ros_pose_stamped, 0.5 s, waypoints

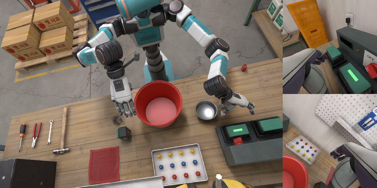R 639 -105 384, 0 0 -100, 100 0 0, 93, tips 15 -10 122, 21 103 119, 4 105 123, -13 105 119, -28 101 98. L 714 348 142, 40 -2 -92, -7 -100 -1, 93, tips 15 19 118, 21 -112 114, 4 -114 118, -13 -114 115, -28 -109 93. Camera 925 39 1001, -44 -14 -89, 12 97 -22
right_pose: {position: {x: 0.6392, y: -0.1050, z: 0.3840}, orientation: {x: -0.707, y: -0.707, z: 0.000, w: 0.000}}
right_gripper: {position: 0.0931}
right_thumb: {thumb_x: 0.0148, thumb_y: -0.0097, thumb_z: 0.1220}
right_index: {index_x: 0.0213, index_y: 0.1034, index_z: 0.1191}
right_middle: {middle_x: 0.0039, middle_y: 0.1051, middle_z: 0.1229}
right_ring: {ring_x: -0.0126, ring_y: 0.1054, ring_z: 0.1195}
right_little: {little_x: -0.0284, little_y: 0.1015, little_z: 0.0984}
left_pose: {position: {x: 0.7137, y: 0.3480, z: 0.1425}, orientation: {x: 0.978, y: -0.037, z: 0.204, w: 0.000}}
left_gripper: {position: 0.0931}
left_thumb: {thumb_x: 0.0147, thumb_y: 0.0186, thumb_z: 0.1176}
left_index: {index_x: 0.0212, index_y: -0.1123, index_z: 0.1141}
left_middle: {middle_x: 0.0040, middle_y: -0.1142, middle_z: 0.1177}
left_ring: {ring_x: -0.0125, ring_y: -0.1135, ring_z: 0.1146}
left_little: {little_x: -0.0284, little_y: -0.1095, little_z: 0.0928}

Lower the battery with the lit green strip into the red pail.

right_pose: {position: {x: 0.6389, y: -0.1050, z: 0.3842}, orientation: {x: -0.707, y: -0.707, z: 0.000, w: 0.001}}
left_pose: {position: {x: 0.7689, y: 0.3418, z: 0.1186}, orientation: {x: 0.977, y: 0.001, z: 0.214, w: 0.000}}
left_thumb: {thumb_x: 0.0148, thumb_y: 0.0184, thumb_z: 0.1180}
left_index: {index_x: 0.0212, index_y: -0.1127, index_z: 0.1141}
left_middle: {middle_x: 0.0040, middle_y: -0.1143, middle_z: 0.1177}
left_little: {little_x: -0.0285, little_y: -0.1090, little_z: 0.0936}
